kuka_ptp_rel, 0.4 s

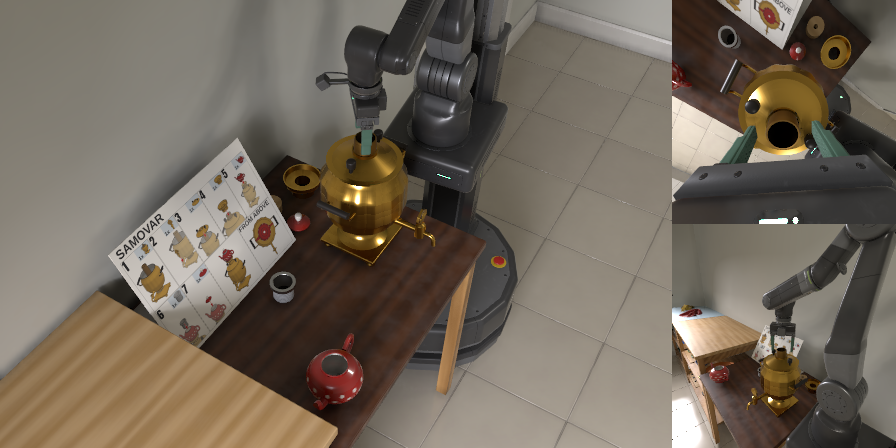R joints 2 8 108 0 64 55, 372 -79 329, 0 -1 -100, -84 -54 0, 78. Torso joints 421. Camera 1564 436 1429, -62 -30 -73, -44 90 0

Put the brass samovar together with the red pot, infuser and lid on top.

PTP_REL {A1 12.55, A2 3.18, A3 -5.55, A4 0.13, A5 2.15, A6 -13.13}
